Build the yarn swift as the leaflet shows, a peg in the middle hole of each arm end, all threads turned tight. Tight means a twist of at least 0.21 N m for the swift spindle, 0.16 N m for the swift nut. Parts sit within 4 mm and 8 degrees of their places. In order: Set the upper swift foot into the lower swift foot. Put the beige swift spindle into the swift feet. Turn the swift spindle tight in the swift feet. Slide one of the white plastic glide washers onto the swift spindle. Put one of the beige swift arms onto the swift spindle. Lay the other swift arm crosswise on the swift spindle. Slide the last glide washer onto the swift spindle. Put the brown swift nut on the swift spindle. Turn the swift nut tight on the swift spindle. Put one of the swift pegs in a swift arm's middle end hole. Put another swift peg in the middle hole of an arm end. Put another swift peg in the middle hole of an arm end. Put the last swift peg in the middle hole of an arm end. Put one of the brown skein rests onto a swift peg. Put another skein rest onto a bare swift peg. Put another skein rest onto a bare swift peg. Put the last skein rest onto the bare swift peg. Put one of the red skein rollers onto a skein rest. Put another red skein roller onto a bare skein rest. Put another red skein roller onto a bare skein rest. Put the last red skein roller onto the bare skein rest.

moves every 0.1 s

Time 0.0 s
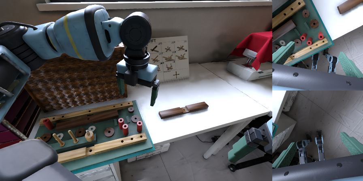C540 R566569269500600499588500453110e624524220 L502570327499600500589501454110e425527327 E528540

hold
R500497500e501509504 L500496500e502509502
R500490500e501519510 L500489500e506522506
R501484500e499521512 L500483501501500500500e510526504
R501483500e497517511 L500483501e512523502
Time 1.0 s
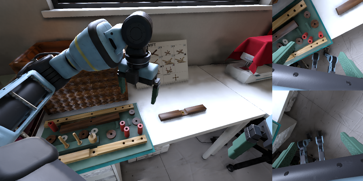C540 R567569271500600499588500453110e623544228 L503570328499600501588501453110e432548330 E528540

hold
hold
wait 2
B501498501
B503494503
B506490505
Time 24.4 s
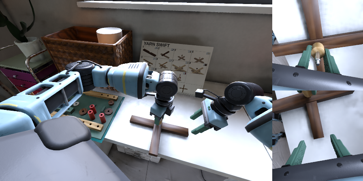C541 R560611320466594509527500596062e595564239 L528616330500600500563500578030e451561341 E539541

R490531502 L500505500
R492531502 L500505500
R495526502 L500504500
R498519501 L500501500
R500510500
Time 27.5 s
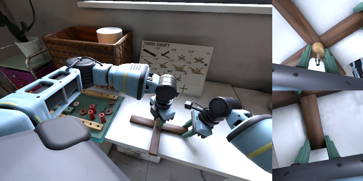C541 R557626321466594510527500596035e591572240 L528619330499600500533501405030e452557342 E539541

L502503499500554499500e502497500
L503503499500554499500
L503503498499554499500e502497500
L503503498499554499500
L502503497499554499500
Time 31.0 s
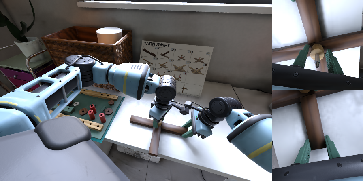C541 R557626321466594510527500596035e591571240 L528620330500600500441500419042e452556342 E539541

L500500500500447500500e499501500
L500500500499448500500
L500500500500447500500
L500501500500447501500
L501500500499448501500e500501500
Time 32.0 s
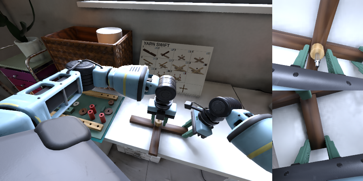C541 R557626321466594510527500596035e591571240 L528620330500600500598500482042e451560342 E539541

L500500500500448500500
L500501500499448500500e499503500
L500500500499448500500
L500500501500450500500
L500500500500469500500
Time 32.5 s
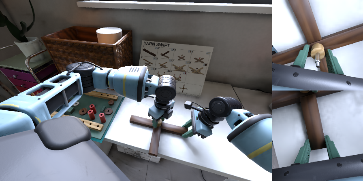C541 R556626321466594510527500596035e591571240 L528620330500600500570500572042e451562341 E539541

hold
hold
hold
L500500500500500500460
L500500500500500500460
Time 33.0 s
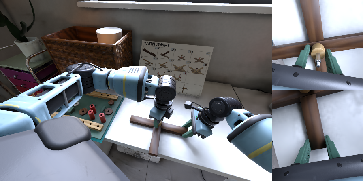C541 R556626321466594510527500596035e591571240 L528620330500600500562500578032e451563341 E539541

L500500501500500500462
hold
L500500500500512500500
L500500500500534500500e501495501
L500500500500548500500
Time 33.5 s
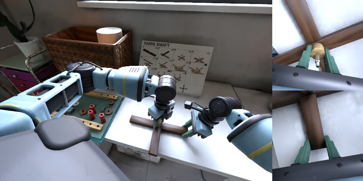C541 R556626321466594510527500596035e591571240 L528620330500600500585500553030e451562341 E539541

L500501500500552500500
L500501500501553500500e501494501
L501501500501553500500
L501501500500553500500
L501501500500553499500e500494501
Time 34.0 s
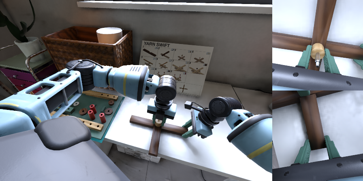C541 R557626321466594510527500596035e591571240 L528620330499600500590501457030e452560342 E539541

L501501500500553499500
L501501500500553499500
L502501500500553499500
L502501500500554499500e500495501
L502501499500553499500
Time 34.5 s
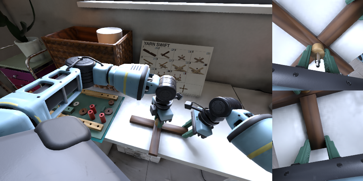C541 R557626321466594510527500596035e591571240 L528620330499600500512500401030e452557342 E539541

L502501499500553499500
L502501499500553498500
L502501499500553499500e501497500
L502501498499553499500
L502501498499553499500e499495501
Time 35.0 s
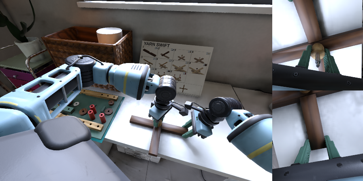C541 R557626321466594510527500596035e591571240 L528620330499600500423500436030e452556342 E539541

L501501498500553499500
L501501498500553499500
L501501498499554499500
L501501498499554499500e501496500
L501501498499553499500
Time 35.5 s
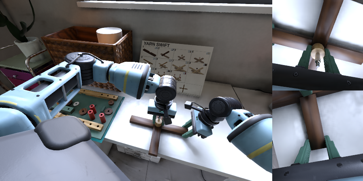C541 R557626321466594510527500596035e591571240 L528620330499600501405499532030e453554342 E539541

L501501498499553499500
L500501498499553499500
L500501498499553499500e499495501
L500501498499541499500
L500501498499520499500
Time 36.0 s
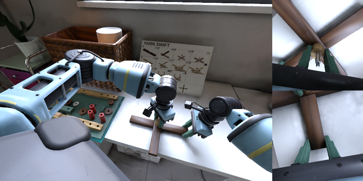C541 R557626321466594510527500596035e591571240 L528620330499600501463499593030e453551343 E539541

hold
hold
L500501499499500500512
hold
hold
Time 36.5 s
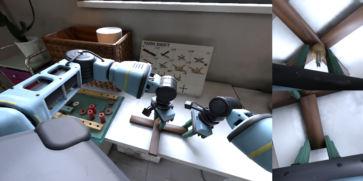C541 R557626321466594510527500596035e591571240 L529620330499600500464500593042e453551343 E539541

hold
L500500500500496499500
L500500500500477500500
L500500500500457500500
L500500500500449500500
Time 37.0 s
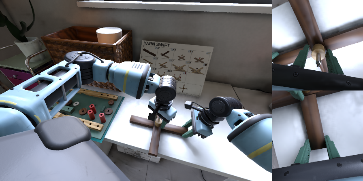C541 R557626321466594510527500596035e591571240 L528620330500600500428500569042e453553342 E539541

L499500500500447500500e498500500
L500500500499447500500
L500500500499448501500
L500501500499447501500
L501500500500447500500e500501500
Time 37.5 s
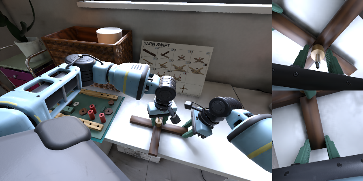C541 R557626321466594510527500596035e591571240 L529620330500600500403500476042e452555342 E539541

L500500501500447500500
L500500501500448501500
L500501500500448501500e501504499
L500501500500447500500
L500500500499447500500e499502500
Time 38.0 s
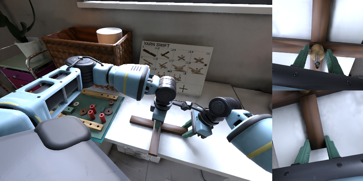C541 R557626321466594510527500596035e591571240 L529621330500600500468500405042e452557342 E539541

L500500500499447500500
L500500500500447500500
L500500500500447501500e499502500
L500500501499447500500
L500500501500447500500
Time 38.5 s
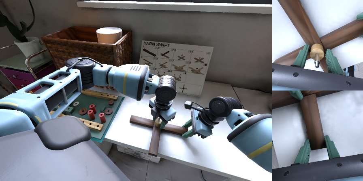C541 R557626321466594510527500596035e591571240 L528620330500600500563500422042e452558342 E539541

L500500500500447500500e500503499
L500500499499447500500
L500500500499447500500
L500501501500448501500e499503500
L500500500500448500500
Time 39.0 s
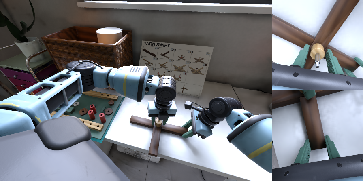C541 R557626321466594510527500596035e591571240 L528620330500600500599500511042e452560341 E539541

L500500500500447500500
L500500501499447500500
L500500500499451500500e500503499
L500501500500469500500
hold
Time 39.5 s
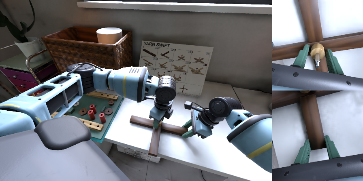C541 R557626321466594510527500596035e591571240 L528621330500600500563500578042e451563341 E539541

L500500500500499500500
hold
L500500500500500500460
L500500500500500500460
L500500500500500500460
hold
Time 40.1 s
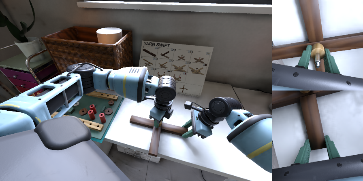C541 R557626321466594510527500596035e591571240 L528621330500600500563500578031e451563341 E539541

L500500500500504500500
L500500500500522500500
L500500500500542500500
L500500500500552500500e502495501
L500500500500553500500
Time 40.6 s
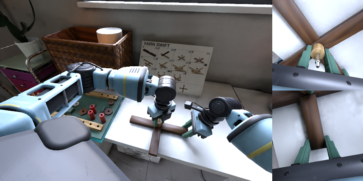C541 R557626321466594510527500596035e591571240 L528621330500600500594500535030e451562341 E539541

L500500500500553500500e501494501
L501501500501553499500
L501501500501553499500
L501501500500553499500e501494501
L501501500500553499500
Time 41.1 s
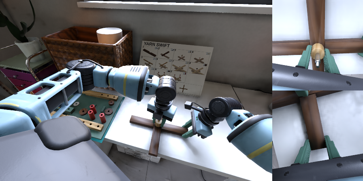C541 R557626321466594510527500596035e591571240 L528621330499600500580500440030e452559342 E539541

L501501500500553499500
L501501500500553499500
L501501500500553499500e500495501
L501501499500553499500
L501501499500553499500
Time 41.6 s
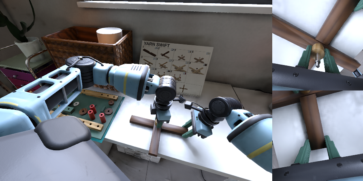C541 R557626321466594510527500596035e591571240 L528621330499600500492500400030e452557342 E539541

L501501499500553499500
L501501499500553499500e499494501
L501501499499554499500
L501501499499553499500
L501501498500553499500
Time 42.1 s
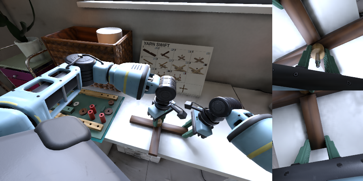C541 R557626321466594510527500596035e591571240 L528621330499600500412499453030e452555342 E539541

L501501498500553499500e501498500
L501501498499553499500
L501501498499553499500e501497500
L501501498499553499500
L501501498499553499500
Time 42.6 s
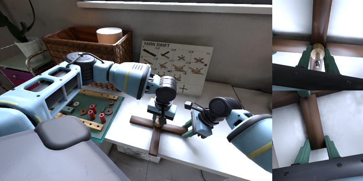C541 R557626321466594510527500596035e591571240 L528621330499600501413499550030e453553342 E539541

L500501498499553499500e498496501
L500501498499550499500
L500501498499531499500
hold
hold
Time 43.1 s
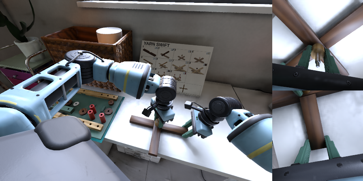C541 R557626321466594510527500596035e591571240 L528620330499600501464499593030e453552342 E539541

hold
L500501499499500499512
hold
hold
hold
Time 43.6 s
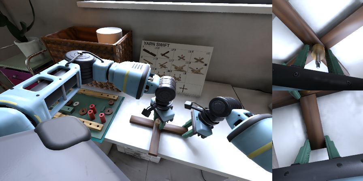C541 R557626321466594510527500596035e591571240 L528621330500600500464500593042e453552343 E539541

L500500500500488500500
L500500500500467501500
L500500500500452501500e500501500
L500500500500447500500
L500500500499446500500
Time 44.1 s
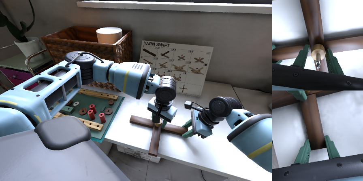C541 R557626321466594510527500596035e591571240 L528620330500600501416500554042e453553342 E539541

L500501500499447500500e498501500
L500500500500448501500
L500500500500447501500
L500501500500446500500
L500500501500447500500e499502500
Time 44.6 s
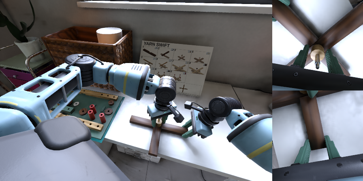C541 R557626321466594510527500596035e591571240 L528621330500600500410500457042e452555342 E539541

L500500500499447500500
L500500500499447500500
L500500500500447501500e499502500
L500500501500448501500
L500500500499448500500
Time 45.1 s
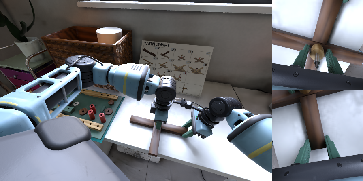C541 R557626321466594510527500596035e591571240 L528621330500600500487500401042e452556342 E539541

L500500500499447500500e500504499
L500501500500447501500
L501500501500447500500
L500500500500447500500e499503500
L499500500500447500500
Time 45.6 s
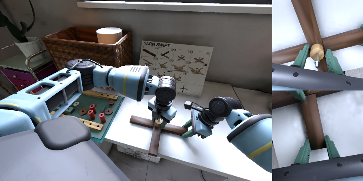C541 R557626321466594510527500596035e591571240 L528621330500600500577500436042e452559342 E539541

L500500500500447500500
L500500500499447500500e500503499
L500500500499447500500
L500500501500447500500
L500501501500447500500e501505499
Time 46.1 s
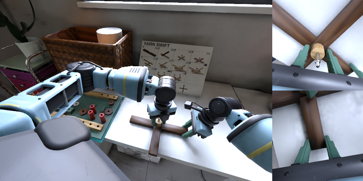C541 R557626321466594510527500596035e591571240 L528621330500600500595500531042e451562341 E539541

L501500500499447500500
L500500500499459500500
L500501500500480500500
hold
L500500500
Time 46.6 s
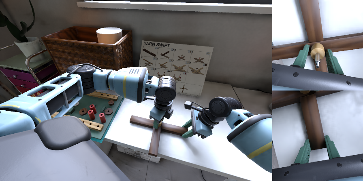C541 R557626321466594510527500596035e591571240 L529621330500600500562500578042e451564341 E539541

hold
L500500501500500500460
L500500500500500500460
L500500500500500500462
hold
L500500500500512500500e501495501
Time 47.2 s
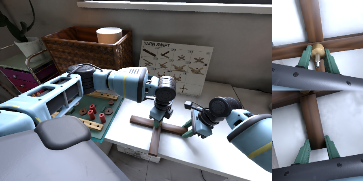C541 R557626321466594510527500596035e591571240 L528621330500600500562500578030e451564341 E539541

L500500500500534500500
L500500500500548500500
L500500500500552500500
L500500500501553500500e502494501
L501500500501553499500
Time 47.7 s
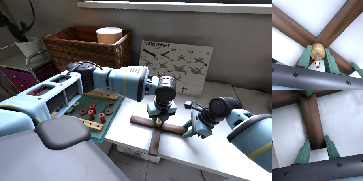C541 R557626321466594510527500596035e591571240 L528621330500600500600500506030e451561341 E539541

L501500500500553499500
L501500500500553499500e501494501
L501500500500553499500
L501500500500553499500
L501500500500553499500e500495501
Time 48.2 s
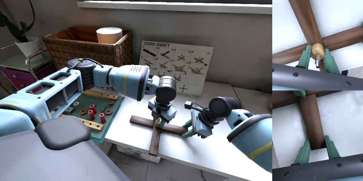C541 R557626321466594510527500596035e591571240 L528621330499600500559501419030e452559342 E539541

L501500499500553499500
L501500499500553499500
L501500499500553498500e498495501
L501500499500553498500
L501500499500553499500
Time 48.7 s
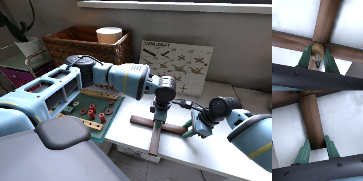C541 R557626321466594510527500596035e591571240 L528621330500600501463500407030e452556342 E539541

L501500499500553499500
L501501499500553499500e501496500
L501501498500553499500
L501501498500553499500
L501501498499554499500
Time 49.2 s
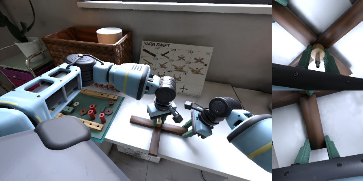C541 R557626321466594510527500596035e591571240 L528621330499600501402499482030e452555342 E539541

L501501498499553499500e500495501
L501501498500553499500
L501501498500553499500
L500501498499553499500
L500501498499553499500e500497500
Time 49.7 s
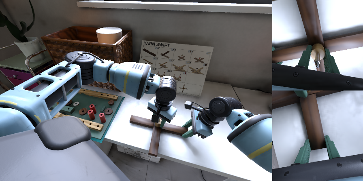C541 R557626321466594510527500596035e591571240 L528621330499600501432499573030e453553342 E539541

L500501498499541499500
L500501498499520499500
hold
hold
L500501499499500499512
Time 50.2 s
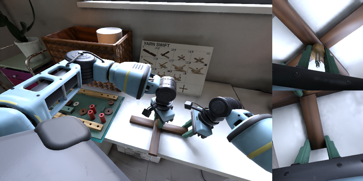C541 R557626321466594510527500596035e591571240 L528621330499600501464499593030e453552342 E539541

hold
hold
L500500500
L500500500500496500500
L500500500500477500500
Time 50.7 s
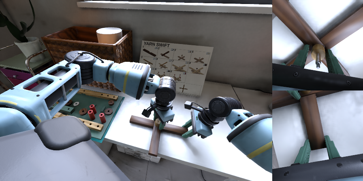C541 R557626321466594510527500596035e591571240 L528621330500600500462500592042e453552343 E539541

L500500500500458500500
L500500500500449501500e500501500
L500500500499447501500
L500500500499447500500
L499501501500447500500e499502500
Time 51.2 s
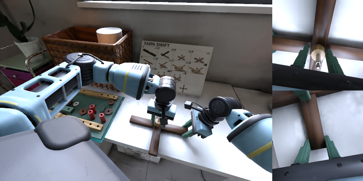C541 R557626321466594510527500596035e591571240 L528621330500600500403500526042e452554342 E539541

L500500501500447501500
L501500500500447501500
L501500500500448500500e499501500
L500500500500447500500
L500500500499447500500
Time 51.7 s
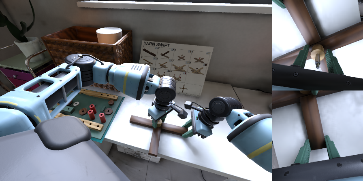C541 R557626321466594510527500596035e591571240 L529621330500600500426500433042e452555342 E539541

L500501500499447500500
L499500501500447501500e499501500
L500500500500447501500
L501500500500447500500
L500500500499448500500e500504499
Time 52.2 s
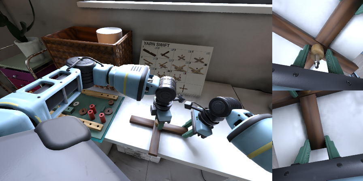C541 R557626321466594510527500596035e591571240 L529621330500600500518500402042e452558342 E539541

L499500500499448500500
L500500500500447500500
L500501500500447501500e500503500
L501500500500447500500
L500500501500447500500
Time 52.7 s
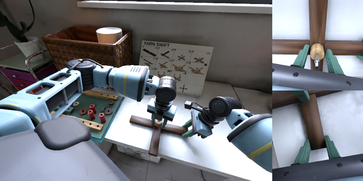C541 R556626321466594510527500596035e591571240 L529621330500600500593500462042e452560342 E539541

L499500501499447500500e499503499
L500500500499447500500
L501500500500447500500
L500501500500447500500e500505499
L500500500500451500500
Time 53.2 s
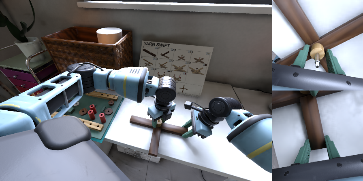C541 R557626321466594510527500596035e591571240 L529621330500600500581500558042e451563341 E539541

L500500500500470500500
L500500500500490500500
hold
hold
L500500500500500500460
L500500500500500500460
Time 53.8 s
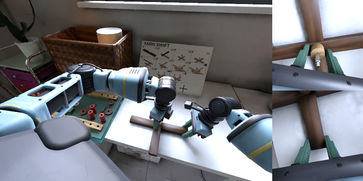C541 R557626321466594510527500596035e591571240 L528621330500600500562500578042e451563341 E539541

L500500500500500500460
L500500500500500500469
L500500500500504500500
L500501500500522500500
L500501500500541500500e502495501
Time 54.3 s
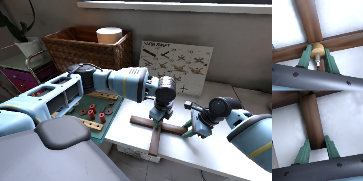C541 R557626321466594510527500596035e591571240 L528621330500600500573500569030e451563341 E539541

L500501500500549500500
L500501500500550500500
L500501501500551500500e501494501
L501501501500551500500
L501501500500550499500
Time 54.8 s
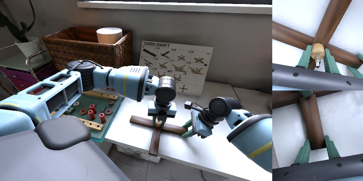C541 R557626321466594510527500596035e591571240 L528621330499600500598500480030e452560342 E539541

L501501500500551499500
L501501500500551499500e501494501
L501501500500551499500
L501501500500551499500
L501501499500551499500
